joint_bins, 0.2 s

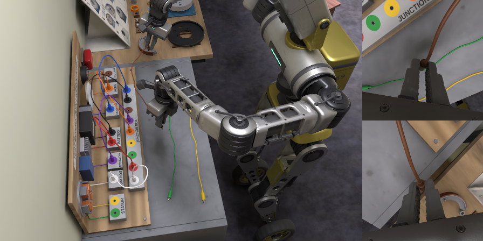R joints 112 72 -114 110 83 -74 -14, 451 -358 124, 27 -5 -96, 77 -60 24, 10. L joints 100 13 -101 85 91 -80 19, 489 11 123, 16 1 -99, -78 -61 -13, 10. Torso joints 464. Base. Camera 600 775 1174, -14 -58 -81, -97 24 -1

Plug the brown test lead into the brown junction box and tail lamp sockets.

127 139 134 118 143 138 127 1 125 128 135 130 121 143 146 1 128 128 128 128
